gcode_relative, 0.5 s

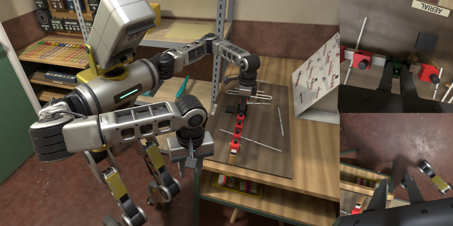R 455 -50 1011, 0 0 -100, -54 -84 0, 35. L 325 426 910, 0 0 -100, -46 89 0, 15. Base. Camera 743 -359 1547, -60 52 -61, 68 73 -5

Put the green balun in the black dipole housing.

T2 G91 G1 X-0.1 Y0.1 Z-5.0 A0.0 B0.0 C0.0 S0.0
